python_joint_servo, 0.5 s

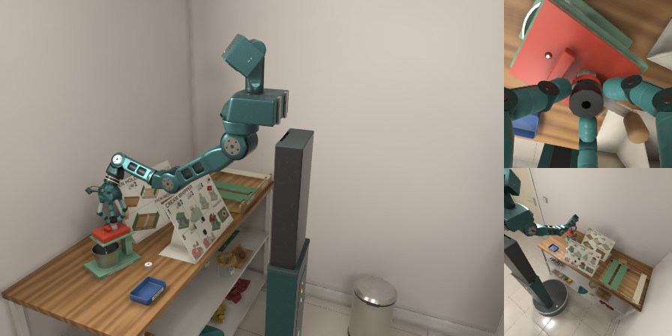R joints 6 49 55 39 -94 107, 641 6 1057, 0 0 -100, -30 -95 0, 34, tips 0 -26 151, 21 12 151, -22 13 151. Torso joints 821. Base. Camera -343 1187 1861, 28 -89 -37, -95 -31 2
arm.servo_j([0.112, 0.857, 0.960, 0.681, -1.638, 1.871])
arm.gripper.move(0.034)
arm.move_thumb(0.000, -0.026, 0.151)
arm.move_index(0.021, 0.012, 0.151)
arm.move_middle(-0.022, 0.013, 0.151)
torso.move(0.821)
base.move(0.000, 0.000, 0.000)

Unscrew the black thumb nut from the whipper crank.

arm.servo_j([0.021, 0.669, 1.334, 0.174, -1.322, 2.892])
arm.gripper.move(0.036)
arm.move_thumb(0.000, -0.025, 0.152)
arm.move_index(0.021, 0.012, 0.152)
arm.move_middle(-0.022, 0.012, 0.152)
